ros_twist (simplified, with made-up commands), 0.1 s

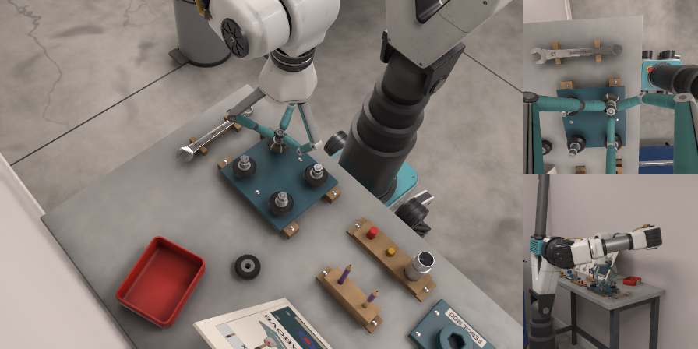R 370 -9 35, 0 0 -100, -86 50 0, 20, tips 0 -16 167, 14 8 167, -14 8 167. Camera 720 312 705, -36 -37 -86, -77 63 6

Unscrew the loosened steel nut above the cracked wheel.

twist: {linear: {x: -0.005, y: -0.006, z: -0.001}, angular: {x: 0.00, y: 0.02, z: -0.36}}
gripper: {position: 0.020}
thumb: {thumb_x: 0.000, thumb_y: 0.000, thumb_z: 0.000}
index: {index_x: 0.000, index_y: 0.000, index_z: 0.000}
middle: {middle_x: 0.000, middle_y: 0.000, middle_z: 0.000}
